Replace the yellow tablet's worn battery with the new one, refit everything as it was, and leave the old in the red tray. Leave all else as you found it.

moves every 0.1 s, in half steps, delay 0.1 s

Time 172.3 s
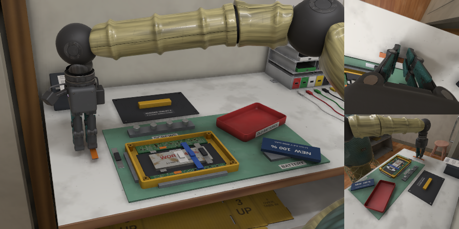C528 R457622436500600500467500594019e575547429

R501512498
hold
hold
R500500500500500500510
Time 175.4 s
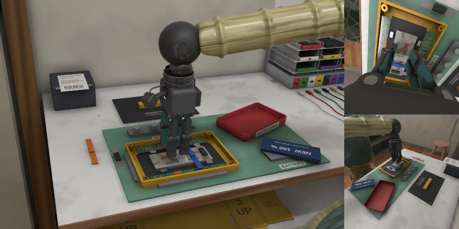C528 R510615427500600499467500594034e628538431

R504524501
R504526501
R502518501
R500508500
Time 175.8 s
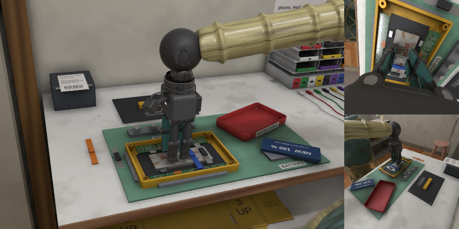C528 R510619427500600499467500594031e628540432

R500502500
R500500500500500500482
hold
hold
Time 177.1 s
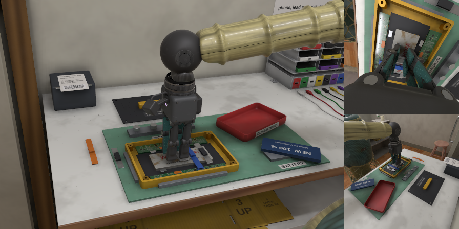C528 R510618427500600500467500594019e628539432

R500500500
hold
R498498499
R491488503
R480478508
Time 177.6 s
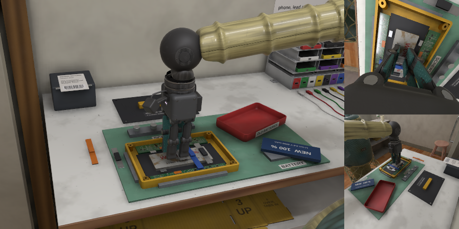C528 R510617428500600500467500594019e628539431

R458480520
R433488531e437504507
R417496540e419512509
R410500544e412512505
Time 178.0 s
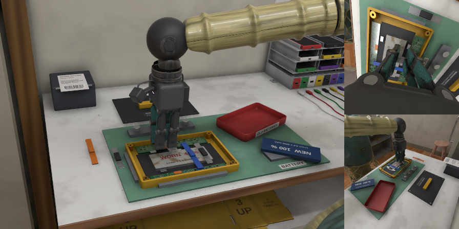C528 R499614433500600499467501594019e615539432

R407498546e409514502
R407502546e410516500
R412508543e412520499
R423516536e423524498
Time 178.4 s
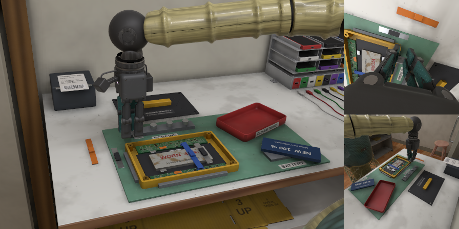C528 R479614443500600499467501594019e594543433

R448530525
R472540514
R490536505
R497524501
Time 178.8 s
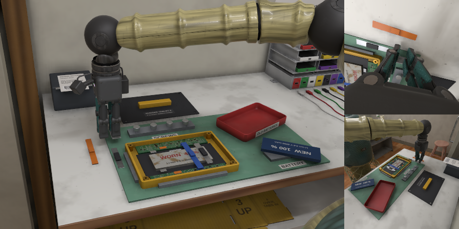C528 R469621448500600500467500594019e586548433

hold
R502502501
hold
hold
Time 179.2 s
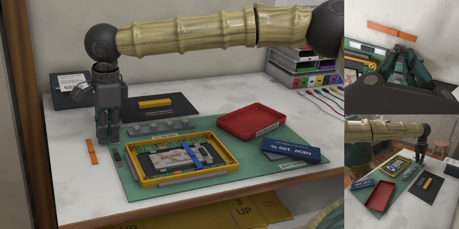C528 R469623448500600500467500594019e586548433

R500500500500500500510
hold
hold
hold
hold
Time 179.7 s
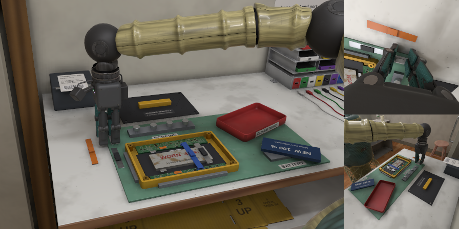C528 R469623448500600500467500594029e586548433

hold
R501482498e500498500
R506466496500500500505e507488498
R530460486e532476498
R558464477e561472499
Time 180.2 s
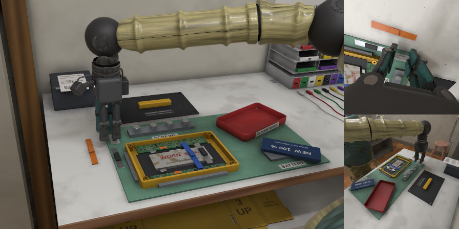C528 R471617447500600500467500594034e590545433

R581476470e584476502
R596490464e594480503
R599498461e597484500
R599500461e595488497
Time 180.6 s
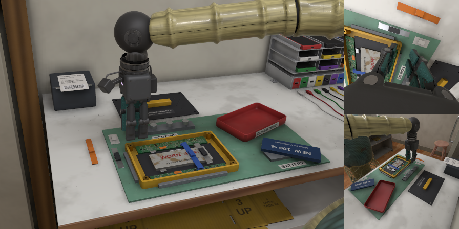C528 R491614439499600501467499594034e610540433

R594500463e590490494
R586500467e582494493
R573502471e568498493
R556502476e553498492
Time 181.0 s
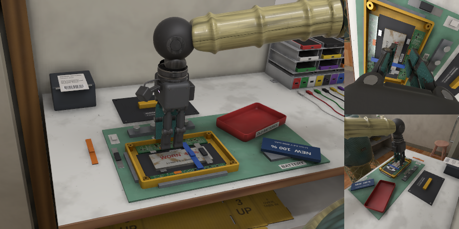C528 R510614432499600501467499594034e629539431

R539502483e535502495
R525502489
hold
R503500499
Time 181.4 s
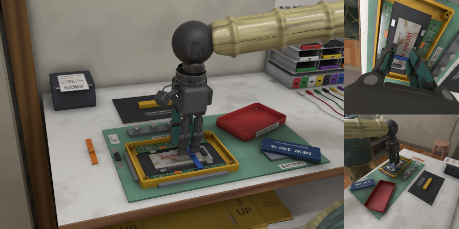C528 R516615429499600500467500594034e635539430

hold
hold
hold
R500514500500500500497
R502526501
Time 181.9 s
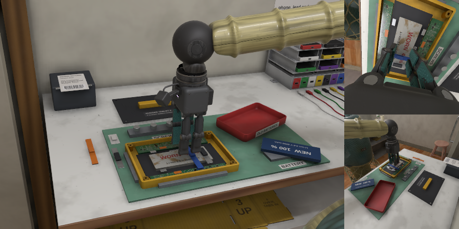C528 R516615430500600500467500594034e635539430

R504524501
R502516501
R500508500
R500504500
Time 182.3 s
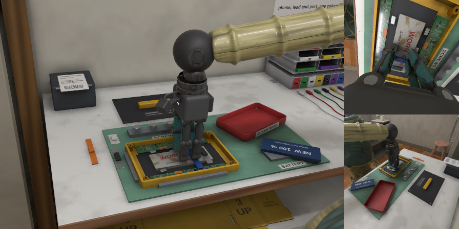C528 R517620430500600500467500594031e635540431

hold
R500500500500500500482
hold
hold
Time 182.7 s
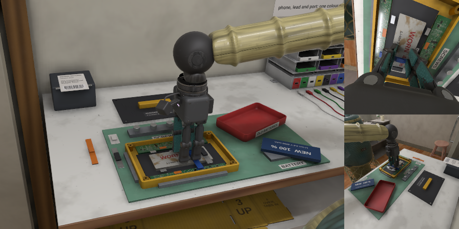C528 R517620430500600500467500594025e635540431

hold
hold
R499498497500500500492
hold
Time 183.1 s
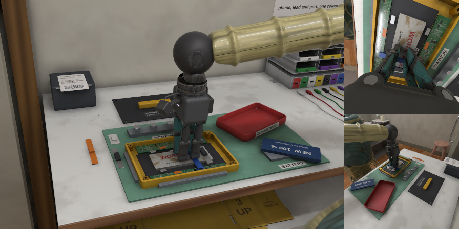C528 R517620430500600500467500594019e635540431

hold
R498492499
R498486499e500500500
R500488500e502502501
hold
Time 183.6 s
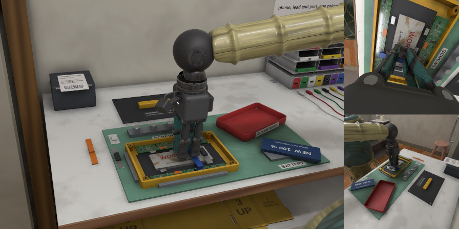C528 R517618430499600500467500594019e635540431

hold
hold
R493488496
R482478490
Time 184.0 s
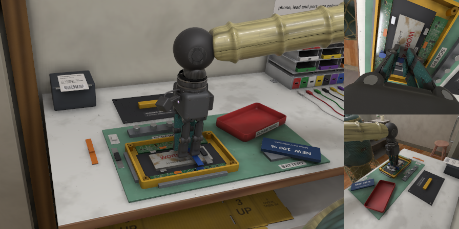C528 R516617430499600500467500594019e635540431

R459478478
R437486469e434486502
R419492463e419490503
R412498461e407492501
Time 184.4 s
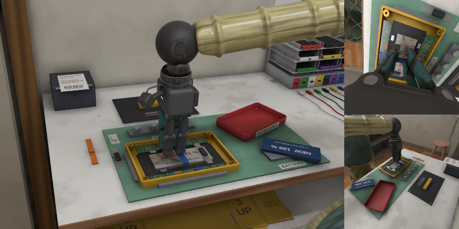C528 R503614424500600500467500594019e621536431

R409500458e404492496
R409500456e406494493
R409500456e406496491
R410502458e407498489
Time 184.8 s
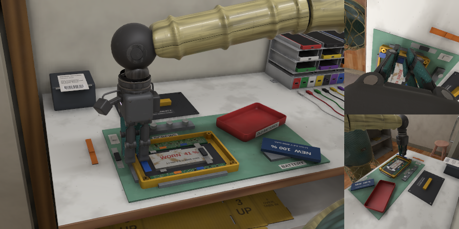C528 R483613414500600500467500594019e600535429

R418512461e413506489
R431522467e426510489
R454534479e451514495
R478540489e474518502
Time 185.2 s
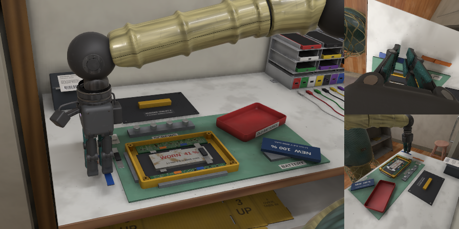C528 R468618407500600500467500594019e583537427

R495534496e489518507
R500524500
hold
R502502501
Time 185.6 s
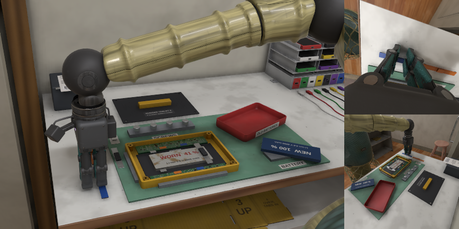C528 R467624407500600500467500594019e582539428

hold
R500500500
R500500500500500500510
hold
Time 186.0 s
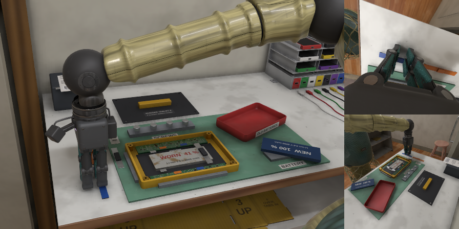C528 R467624407500600500467500594024e582539428

hold
hold
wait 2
R500482500
R504466501500500500513
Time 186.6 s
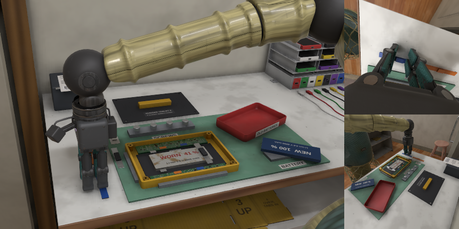C528 R467624407500600500467500594029e582538428

R526456511e532484500
R551460523e559486506
R577474535e580490511
R590488540e592496513
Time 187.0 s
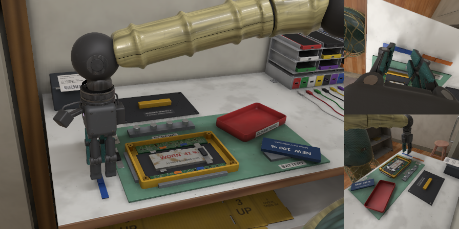C528 R475615410499600500467500594042e595535429

R595498544e595504512
R595500544e598506509
R595500544e595510506
R593500543e594510501
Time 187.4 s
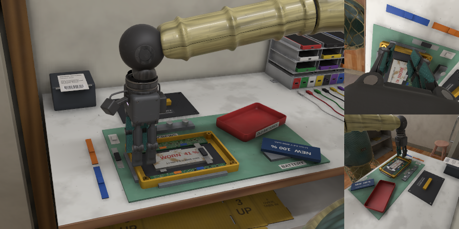C528 R496614420499600500467500594042e617536431

R588500541e589510497
R581500537501500498500e582510495
R568500530e567510494
R553500524e552508494
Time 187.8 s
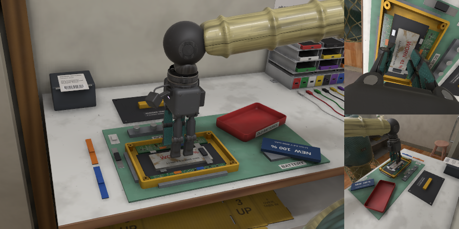C528 R515614428499600500467500594042e636539430

R535500516e535506497
R522502509
R509502505
hold
